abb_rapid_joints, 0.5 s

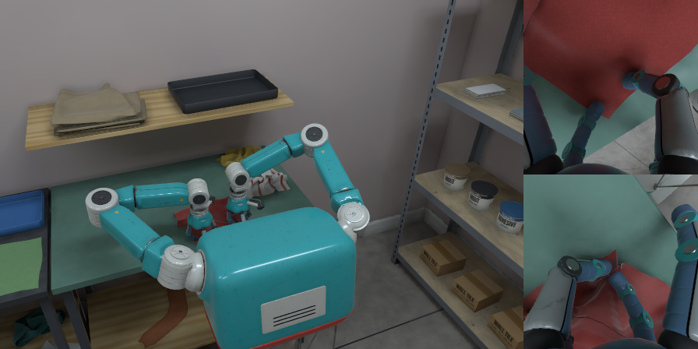R joints 123 32 -94 105 114 -69 0, 376 1 816, 0 0 -100, -2 100 0, 0, tips 0 -8 120, 75 0 122, 0 5 119, -75 0 122. L joints 98 58 -71 134 -86 86 8, 359 146 813, 13 -2 -99, 2 -100 2, 30, tips 0 24 123, 96 0 109, 0 -20 122, -94 0 111. Torso joints 243. Base. Camera -824 368 1858, 78 -30 -55, -35 -94 0
T_ROB_R: MoveAbsJ [123.0,32.2,-93.7,105.2,113.6,-69.4,0.0], vmax, fine, tool0;
T_ROB_R: g_MoveTo 0.1;
T_ROB_R: Set_thumb [0.0,-8.2,120.2];
T_ROB_R: Set_index [75.2,0.0,121.6];
T_ROB_R: Set_middle [0.0,5.3,118.9];
T_ROB_R: Set_ring [-75.2,0.0,121.8];
T_ROB_L: MoveAbsJ [98.3,58.4,-71.5,133.7,-86.2,86.2,8.1], vmax, fine, tool0;
T_ROB_L: g_MoveTo 30.4;
T_ROB_L: Set_thumb [0.0,24.1,123.2];
T_ROB_L: Set_index [95.8,0.0,108.8];
T_ROB_L: Set_middle [0.0,-19.7,122.0];
T_ROB_L: Set_ring [-93.7,0.0,110.8];
Set_torso [243.2];
Set_base [0.0,0.0,0.0];

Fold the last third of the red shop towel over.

T_ROB_R: MoveAbsJ [123.0,32.1,-93.7,105.1,113.7,-69.5,-0.1], vmax, fine, tool0;
T_ROB_R: g_MoveTo 0.0;
T_ROB_R: Set_thumb [0.0,1.4,114.3];
T_ROB_R: Set_index [74.8,0.0,121.8];
T_ROB_R: Set_middle [0.0,-9.5,108.9];
T_ROB_R: Set_ring [-75.9,0.0,121.9];
T_ROB_L: MoveAbsJ [98.0,58.3,-71.8,133.8,-86.6,86.2,8.1], vmax, fine, tool0;
T_ROB_L: g_MoveTo 39.5;
T_ROB_L: Set_thumb [0.0,23.0,122.6];
T_ROB_L: Set_index [96.4,0.0,108.3];
T_ROB_L: Set_middle [0.0,-25.3,122.8];
T_ROB_L: Set_ring [-95.7,0.0,108.8];
